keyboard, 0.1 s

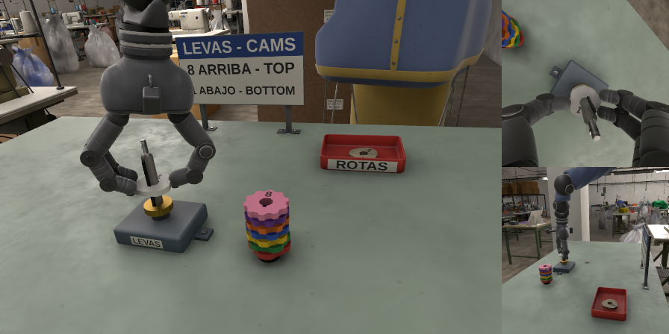R -158 234 421, -16 99 -4, -95 -17 -25, 42, tips 0 -34 159, 15 30 161, -15 30 161. Camera 315, -4 46 89, 100 8 0

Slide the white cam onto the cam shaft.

> f4 x15
